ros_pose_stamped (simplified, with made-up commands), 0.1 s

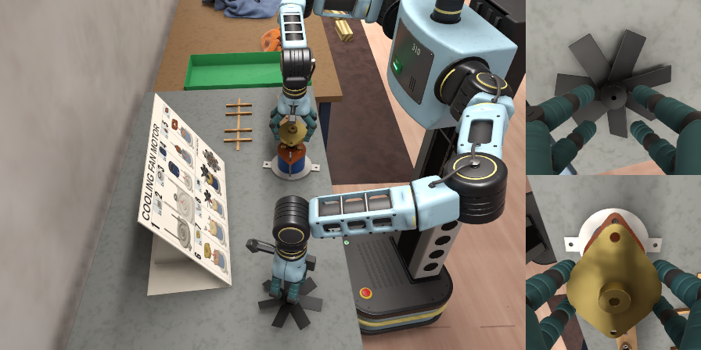R 415 6 136, 0 -6 -100, 96 -26 1, 63, tips 20 -39 130, 19 41 131, -19 43 131, -19 -41 131. L 512 425 62, 0 0 -100, -49 -87 0, 32, tips 19 24 131, 19 -24 131, -19 -24 131, -19 24 131. Base. Camera 623 884 866, -10 -70 -70, -99 17 -3
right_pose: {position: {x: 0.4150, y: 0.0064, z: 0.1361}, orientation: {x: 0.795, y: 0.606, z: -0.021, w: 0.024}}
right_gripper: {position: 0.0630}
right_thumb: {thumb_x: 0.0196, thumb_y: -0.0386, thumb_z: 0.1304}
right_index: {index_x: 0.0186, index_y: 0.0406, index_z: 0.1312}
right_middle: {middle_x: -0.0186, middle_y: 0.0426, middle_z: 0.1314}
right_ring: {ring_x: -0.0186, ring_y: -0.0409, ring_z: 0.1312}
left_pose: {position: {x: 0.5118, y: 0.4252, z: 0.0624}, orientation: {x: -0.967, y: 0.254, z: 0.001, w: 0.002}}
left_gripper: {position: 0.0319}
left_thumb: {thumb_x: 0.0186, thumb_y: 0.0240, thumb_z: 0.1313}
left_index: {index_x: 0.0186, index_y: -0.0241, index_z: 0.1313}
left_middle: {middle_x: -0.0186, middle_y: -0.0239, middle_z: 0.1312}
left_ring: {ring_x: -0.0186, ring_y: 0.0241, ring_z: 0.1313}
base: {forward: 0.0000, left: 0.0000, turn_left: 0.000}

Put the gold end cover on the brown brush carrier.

right_pose: {position: {x: 0.4164, y: 0.0061, z: 0.1158}, orientation: {x: 0.795, y: 0.606, z: -0.023, w: 0.025}}
right_gripper: {position: 0.0485}
right_thumb: {thumb_x: 0.0186, thumb_y: -0.0127, thumb_z: 0.1253}
right_index: {index_x: 0.0206, index_y: -0.0004, index_z: 0.1202}
right_middle: {middle_x: -0.0166, middle_y: -0.0014, middle_z: 0.1194}
right_ring: {ring_x: -0.0166, ring_y: 0.0010, ring_z: 0.1192}
left_pose: {position: {x: 0.5118, y: 0.4254, z: 0.0623}, orientation: {x: -0.967, y: 0.254, z: 0.001, w: 0.002}}
left_thumb: {thumb_x: 0.0186, thumb_y: 0.0238, thumb_z: 0.1306}
left_index: {index_x: 0.0186, index_y: -0.0238, index_z: 0.1314}
left_middle: {middle_x: -0.0186, middle_y: -0.0238, middle_z: 0.1314}
left_ring: {ring_x: -0.0186, ring_y: 0.0237, ring_z: 0.1314}
base: {forward: 0.0002, left: -0.0001, turn_left: 0.000}
